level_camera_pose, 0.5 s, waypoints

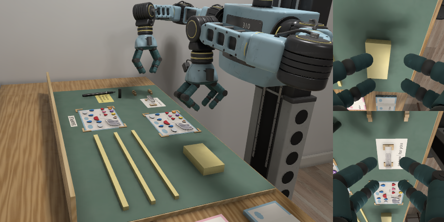R -59 319 1218, 10 97 -24, 93 0 38, 28, tips 19 -22 131, 19 22 131, -19 22 131, -19 -22 131. L 111 323 816, 6 99 -11, 89 0 45, 33, tips 19 24 109, 19 -25 110, -19 -24 109, -19 24 109. Base. Camera 451, 2 37 93, 100 -5 0
R485580555510597476593500538028t500500500i500500500m500500500r500500500 L528581454506599489589500545033t500500500i500500500m500500500r500500500 B500500500

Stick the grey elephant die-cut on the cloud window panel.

done
